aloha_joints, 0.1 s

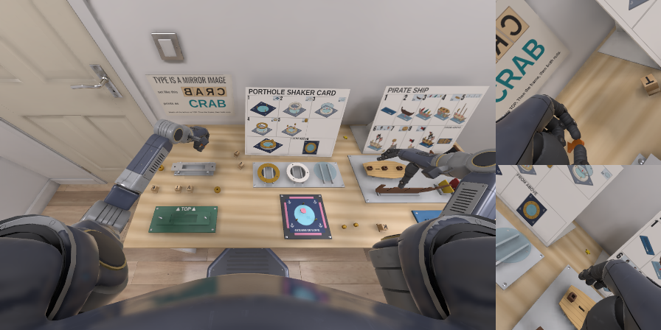R joints 88 43 -44 84 58 -88 -43, 402 -526 139, 0 0 -100, 98 18 0, 96, tips 15 -12 123, 21 106 124, 4 106 125, -13 107 122, -28 104 102. L joints 48 44 -71 83 39 -61 3, 574 198 68, 0 1 -100, -94 34 0, 2, tips 18 -34 106, 18 -57 108, 6 -45 63, -10 -42 57, -22 -42 51. Torso joints 579. Base. Head 0 58. Camera 102 -1 666, 53 0 -85, 0 -100 0
[0.843, 0.770, -1.234, 1.442, 0.682, -1.059, 0.057, 0.02, 0.018, -0.034, 0.106, 0.018, -0.057, 0.108, 0.006, -0.045, 0.063, -0.010, -0.042, 0.057, -0.022, -0.042, 0.051, 1.531, 0.748, -0.777, 1.464, 1.015, -1.527, -0.755, 1.00, 0.015, -0.012, 0.123, 0.021, 0.106, 0.124, 0.004, 0.106, 0.125, -0.013, 0.107, 0.122, -0.028, 0.104, 0.102, 0.579, 0.000, 0.000, 0.000, -0.002, 1.013]

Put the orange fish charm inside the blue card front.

[0.829, 0.700, -1.286, 1.595, 0.570, -1.136, 0.181, 0.00, 0.017, -0.040, 0.104, 0.020, -0.050, 0.104, 0.006, -0.044, 0.064, -0.010, -0.042, 0.057, -0.021, -0.041, 0.051, 1.531, 0.746, -0.777, 1.463, 1.014, -1.526, -0.757, 1.00, 0.015, -0.012, 0.123, 0.021, 0.106, 0.124, 0.004, 0.106, 0.125, -0.013, 0.107, 0.122, -0.028, 0.104, 0.102, 0.580, 0.000, 0.000, 0.000, -0.002, 1.013]
